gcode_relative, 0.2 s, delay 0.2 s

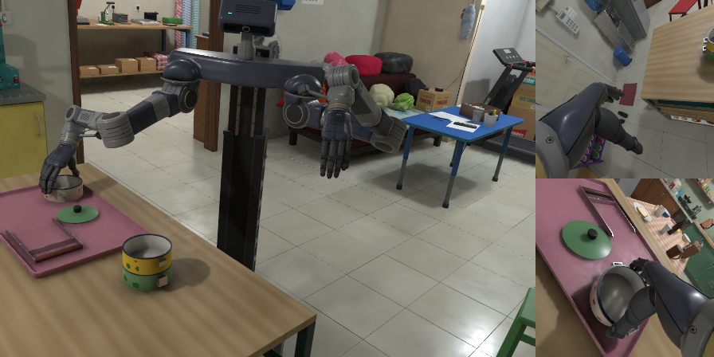R 269 -546 42, 0 0 -100, 98 -18 0, 96, tips 15 -20 119, 21 123 113, 4 119 118, -13 111 119, -28 102 103. L 478 302 314, 0 0 -100, -100 0 0, 96, tips 15 12 123, 21 -106 124, 4 -106 125, -13 -107 122, -28 -104 102. Base. Camera 1684 264 748, -92 -8 -38, -13 99 9

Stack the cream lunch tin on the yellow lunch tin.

T1 G91 G1 X0.1 Y0.5 Z1.8
T1 M100 (thumb) 1.0 19.1 1.6
T1 M100 (index) -0.5 -8.3 2.5
T1 M100 (middle) 0.0 -5.3 1.2
T1 M100 (ring) 0.0 -2.1 0.9
